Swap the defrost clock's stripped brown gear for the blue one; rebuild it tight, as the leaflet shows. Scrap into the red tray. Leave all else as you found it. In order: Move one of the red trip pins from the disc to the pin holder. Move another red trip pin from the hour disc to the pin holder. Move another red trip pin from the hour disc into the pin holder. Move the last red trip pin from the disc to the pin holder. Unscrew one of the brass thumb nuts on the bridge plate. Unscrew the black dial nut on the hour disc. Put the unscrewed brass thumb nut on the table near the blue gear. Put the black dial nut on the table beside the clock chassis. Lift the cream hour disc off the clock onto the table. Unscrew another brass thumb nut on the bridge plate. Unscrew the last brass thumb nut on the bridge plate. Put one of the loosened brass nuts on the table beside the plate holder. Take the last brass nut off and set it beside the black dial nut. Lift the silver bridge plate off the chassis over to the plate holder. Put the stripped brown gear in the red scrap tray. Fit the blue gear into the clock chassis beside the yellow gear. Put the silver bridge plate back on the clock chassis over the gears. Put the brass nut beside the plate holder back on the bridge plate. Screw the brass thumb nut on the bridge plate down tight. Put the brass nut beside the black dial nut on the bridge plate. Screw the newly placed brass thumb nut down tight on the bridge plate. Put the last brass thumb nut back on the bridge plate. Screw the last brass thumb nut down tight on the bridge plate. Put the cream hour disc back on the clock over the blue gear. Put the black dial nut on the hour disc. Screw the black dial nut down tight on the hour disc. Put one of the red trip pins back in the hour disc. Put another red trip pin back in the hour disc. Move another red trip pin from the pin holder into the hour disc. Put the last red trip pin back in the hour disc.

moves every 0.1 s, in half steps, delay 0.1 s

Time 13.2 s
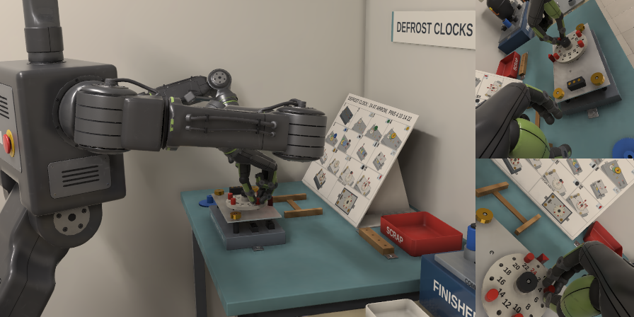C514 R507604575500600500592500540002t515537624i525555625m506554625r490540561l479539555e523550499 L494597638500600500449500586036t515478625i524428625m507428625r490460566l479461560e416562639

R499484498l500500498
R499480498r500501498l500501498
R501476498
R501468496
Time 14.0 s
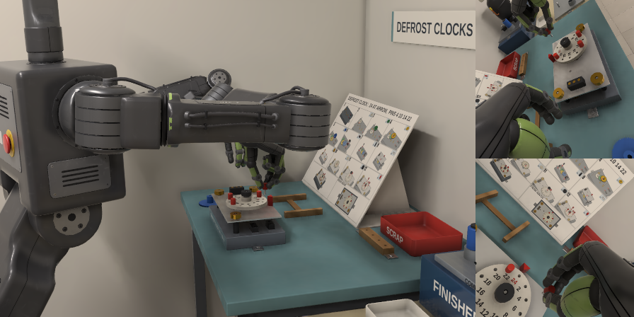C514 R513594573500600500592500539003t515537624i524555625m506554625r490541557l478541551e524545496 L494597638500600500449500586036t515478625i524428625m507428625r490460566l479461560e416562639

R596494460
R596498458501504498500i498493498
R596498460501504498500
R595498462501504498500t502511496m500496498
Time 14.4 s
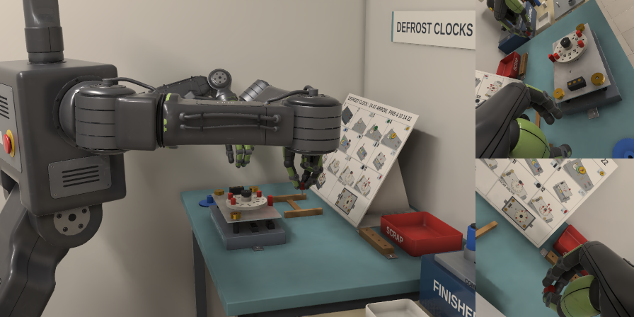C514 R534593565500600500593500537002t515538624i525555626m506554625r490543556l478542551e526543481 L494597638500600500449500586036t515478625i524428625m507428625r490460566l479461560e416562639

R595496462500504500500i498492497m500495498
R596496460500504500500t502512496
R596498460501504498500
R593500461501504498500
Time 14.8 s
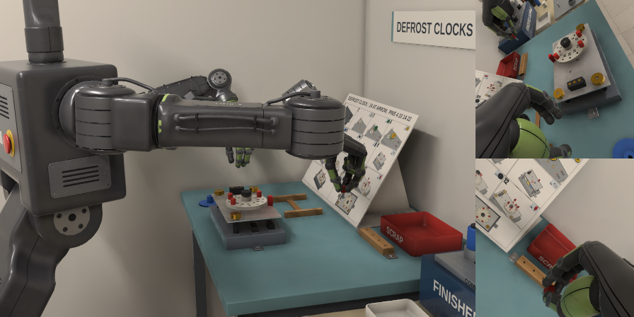C514 R558593555500600500594500534001t515538624i525555626m506553625r490543556l478542551e526542470 L494597638500600500449500586036t515478625i524428625m507428625r490460566l479461560e416562639

R584516465500504500500
R569544473500504500500
R545570482
R517582493
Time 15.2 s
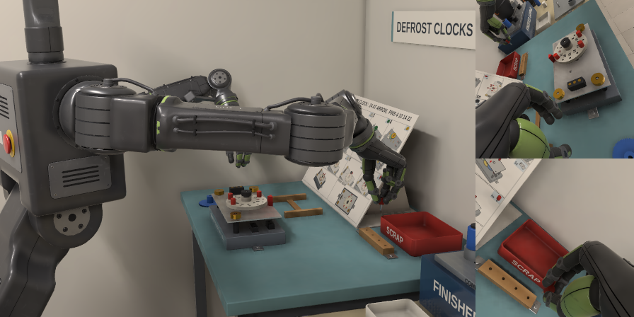C514 R573602549499600500595501531001t515538624i525555626m506553625r490543556l478542551e525546469 L494597638500600500449500586036t515478625i524428625m507428625r490460566l479461560e416562639

R501574498
R496552501
R498528501
hold
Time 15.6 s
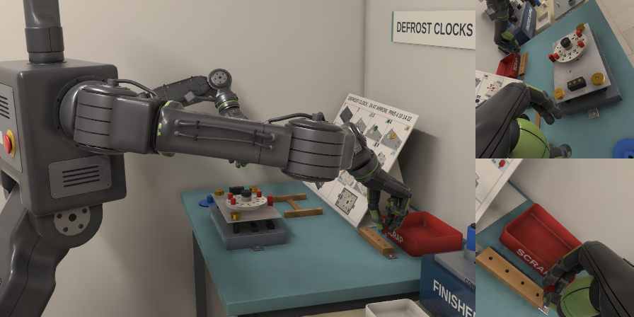C514 R574614549500600499595501531001t515538624i525555626m506553625r490543556l478542551e525551470 L494597638500600500449500586036t515478625i524428625m507428625r490460566l479461560e416562639

hold
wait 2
Ri497491496m500496498
R496498499
hold
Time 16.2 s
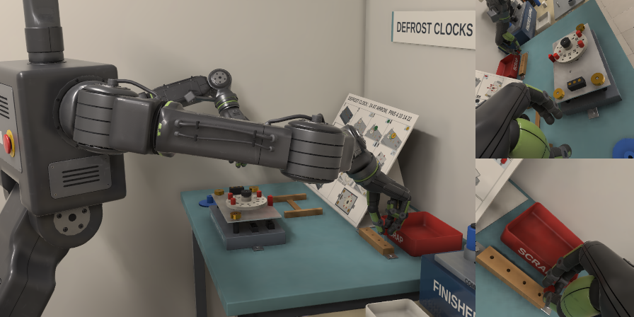C514 R574615549500600500595500531001t515538624i524555626m506553625r490543556l478542551e525551470 L494597638500600500449500586036t515478625i524428625m507428625r490460566l479461560e416562639

hold
hold
R497502497506500493500
R495508496510500488500
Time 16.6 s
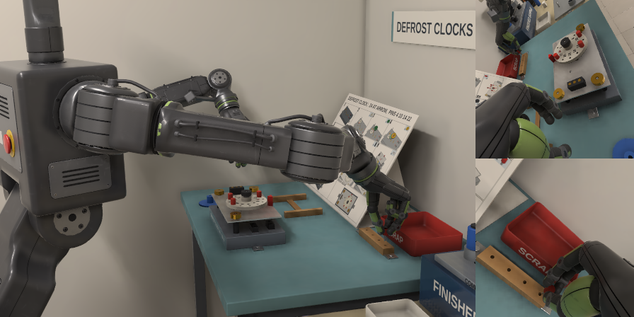C514 R574615549502600501595498531002t515538624i524555625m506553625r490543556l478542551e524552469 L494597638500600500449500586036t515478625i524428625m507428625r490460566l479461560e416562639

R495508496
R498506499
R500506500
R500506500
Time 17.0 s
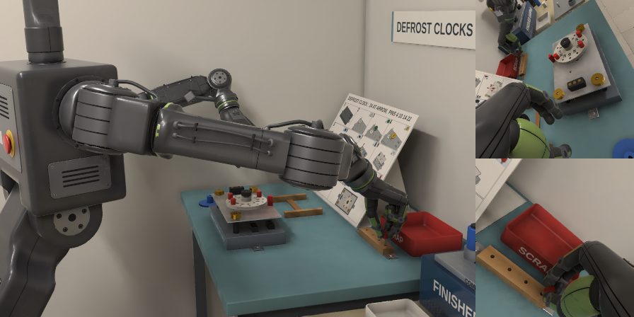C514 R574617549505600504595494531002t515538624i524555625m506553625r490543556l478542551e524553468 L494597638500600500449500586036t515478625i524428625m507428625r490460566l479461560e416562639

R498502499
R496502499
R496502499
R498502499
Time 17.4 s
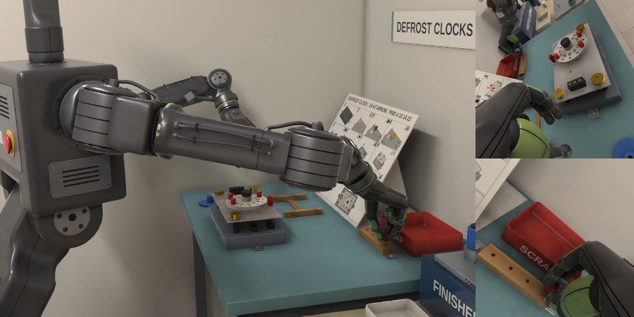C514 R574619549505600504595494531002t515538624i524555625m506553625r490543556l478542551e524554468 L494597638500600500449500586036t515478625i524428625m507428625r490460566l479461560e416562639

hold
hold
hold
R498504499
R498510499t501509497i498493498m500497499
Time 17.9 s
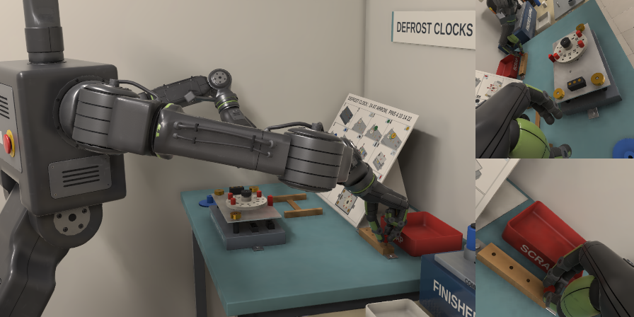C514 R574619549505600504595494531002t515538624i524555625m506553625r490543556l478542551e524554468 L494597638500600500449500586036t515478625i524428625m507428625r490460566l479461560e416562639

R498508499t500503499i499498499m500499499
Rt500499500i500501500m500501500
Rt500497500i500503500m500503500
Rt500495500i500505500m500505500
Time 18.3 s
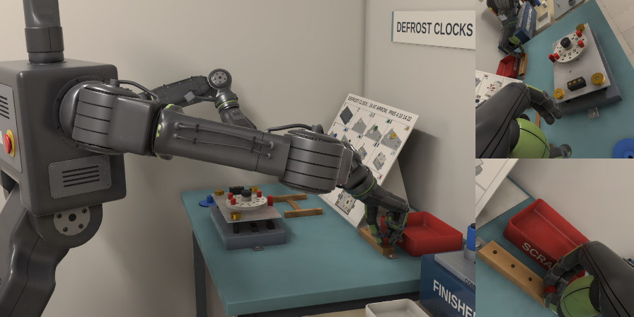C514 R574621549505600504595494531005t515536624i524558626m506555625r490543556l478542551e524555468 L494597638500600500449500586036t515478625i524428625m507428625r490460566l479461560e416562639

R498498499500502500500t500492500i500508499m500510500r500500503l500498504
R498496499t500495500i500506499r500499504l500499503
R496482499i500503500m500505500r500498507l501498506
R496464499r500499504
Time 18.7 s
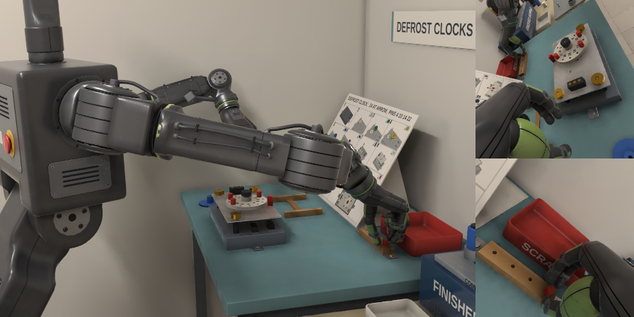C514 R574620549505600504595494530019t515530624i524564625m506564625r490542559l478540554e524555469 L494597638500600500449500586036t515478625i524428625m507428625r490460566l479461560e416562639

R499440498m501500500r500501503l500500503
R494418498r500500502l500500502
R480410504r500500502l500500502
R459418511500504500500
